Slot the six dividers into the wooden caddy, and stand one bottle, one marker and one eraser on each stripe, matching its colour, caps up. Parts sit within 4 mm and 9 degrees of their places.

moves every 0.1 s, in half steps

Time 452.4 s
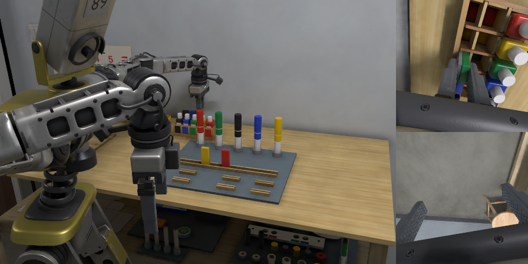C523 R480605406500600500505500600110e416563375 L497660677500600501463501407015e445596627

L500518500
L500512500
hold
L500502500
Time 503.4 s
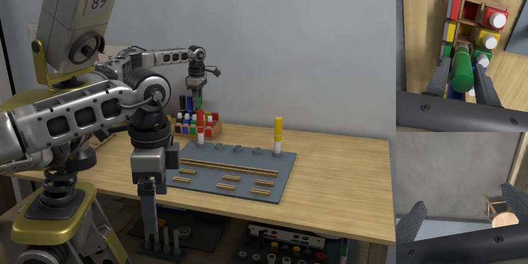C523 R480605406500600500505500600110e416563375 L495649670499600500463500407034e435590629

hold
hold
L500486500
L500470500
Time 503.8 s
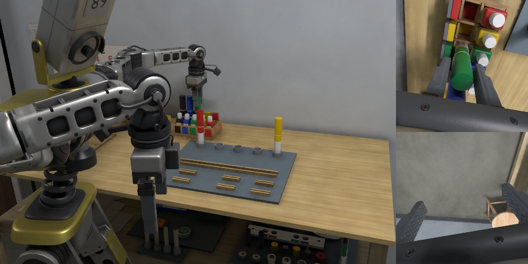C523 R480605406500600500505500600110e416563375 L495647670499600500463500407034e435590629

L500456500
L502446497
L513438487499500495500
L530436473496500491506
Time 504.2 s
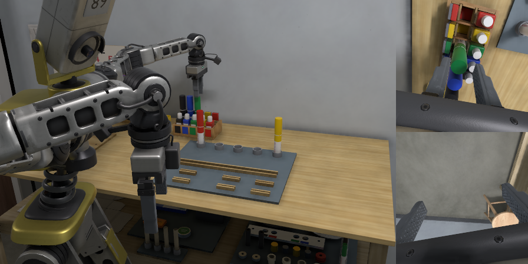C523 R480605406500600500505500600110e416563375 L496635668502600499464500407034e435589629

L551448453495500488500
L574466434494500487506
L583482426493500484500
L585492423493500484500
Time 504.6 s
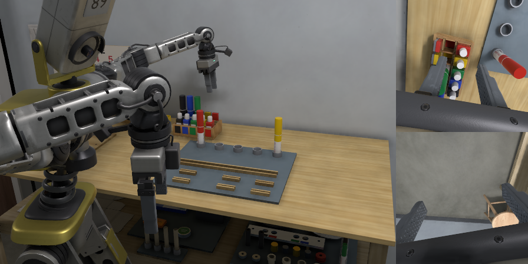C523 R480605406500600500505500600110e416563375 L510628656511599496464500407044e440589628

L584498422495500485500
L586500421495498485500
L585502423493498484500
L585504423493500484500
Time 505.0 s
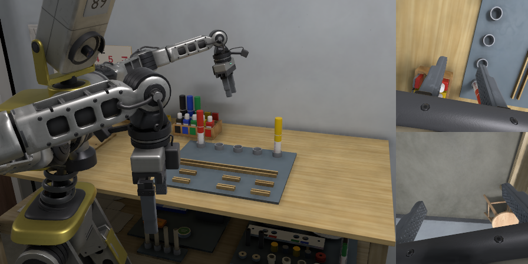C523 R480605406500600500505500600110e416563375 L530628637523597491464500407044e448591626

L585504423494500483500e539504486
L585502423494500483500
L584502424493500484500
L585504423495500485500
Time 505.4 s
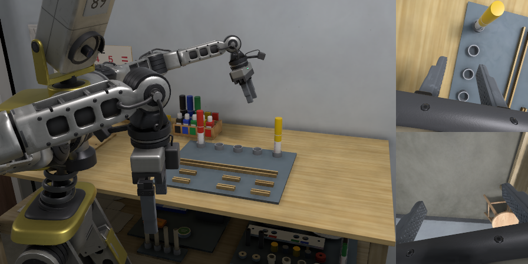C523 R480605406500600500505500600110e416563375 L546629623533593487464500407044e458593622

L585504423496500484500
L581504427496500484500
L570508437495498485500
L558512449495498488500
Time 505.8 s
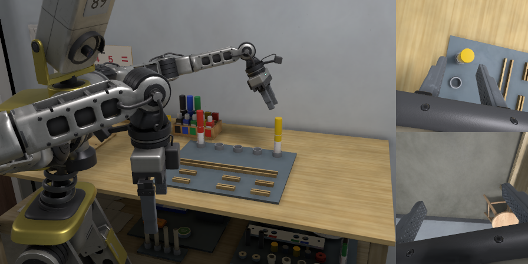C523 R480605406500600500505500600110e416563375 L565631606544588484465500406044e469595615

L537516469498500492500
L518518485499500495500
L505512496
hold
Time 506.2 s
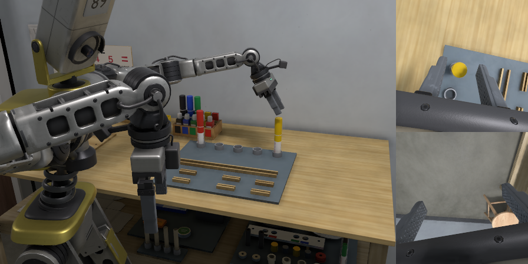C523 R480605406500600500505500600110e416563375 L569634602547587483465500406044e472597613

L500498500
hold
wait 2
L500508500
L500520500499500502500
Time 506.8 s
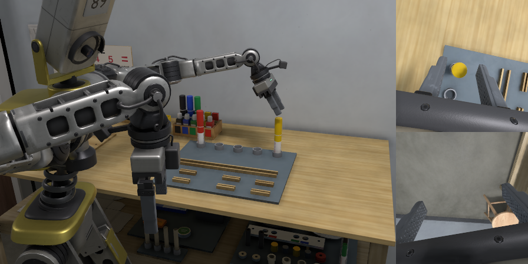C523 R480605406500600500505500600110e416563375 L569634602547587483465500406044e471597613

L500530500
L500536500
L500540500
L500540500
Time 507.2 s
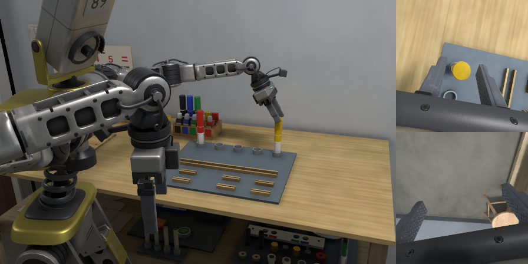C523 R480605406500600500505500600110e416563375 L569642602546587483465500406044e471600613

L500536500
L500530500
L500522500
L500514500
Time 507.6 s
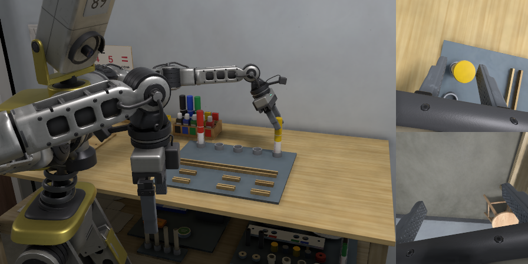C523 R480605406500600500505500600110e416563375 L569648602546587482465500406044e471602612

L500508500
hold
hold
L500500500500500500473
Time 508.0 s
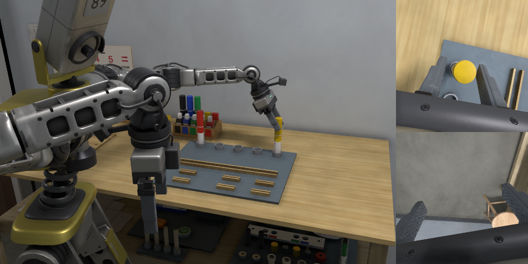C523 R480605406500600500505500600110e416563375 L569649602546587482465500406042e471603612

hold
hold
hold
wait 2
L500486500
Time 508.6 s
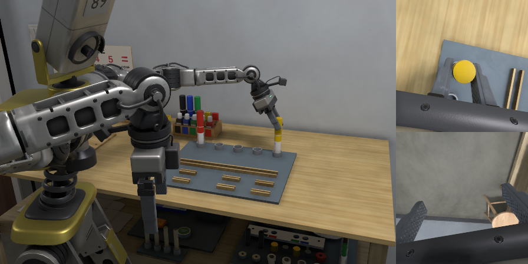C523 R480605406500600500505500600110e416563375 L569649602546587483465500406026e471603612

L499472502
L494456506
L485448514
L461448538
